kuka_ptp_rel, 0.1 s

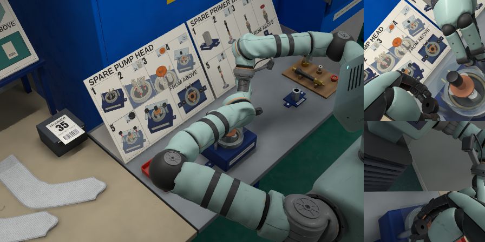R joints 91 49 -69 85 156 -95 -42, 477 -70 131, 0 0 -100, -54 84 0, 28, tips 13 19 105, 20 59 106, 5 59 106. L joints 102 53 -80 120 90 -93 117, 478 53 131, 0 -1 -100, -99 11 0, 27, tips 13 -20 104, 20 -59 106, 6 -59 105. Torso joints 227. Base. Camera -151 780 1160, 51 -48 -71, -70 -71 -3

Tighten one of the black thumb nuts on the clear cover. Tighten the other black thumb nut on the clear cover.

R: PTP_REL {A1 0.35, A2 -0.44, A3 -0.25, A4 -0.43, A5 0.44, A6 -1.10, A7 -0.22}
R: GRIP(19.9)
R: SET_thumb({thumb_x 0.1, thumb_y 2.6, thumb_z 0.0})
R: SET_index({index_x 0.1, index_y -3.5, index_z 0.3})
R: SET_middle({middle_x 0.0, middle_y 2.7, middle_z 0.1})
L: PTP_REL {A1 0.40, A2 -0.35, A3 -0.37, A4 -0.29, A5 0.46, A6 -0.69, A7 1.98}
L: GRIP(19.1)
L: SET_thumb({thumb_x -0.5, thumb_y -2.8, thumb_z 0.0})
L: SET_index({index_x 0.0, index_y 2.2, index_z 0.0})
L: SET_middle({middle_x 0.0, middle_y 2.5, middle_z 0.0})
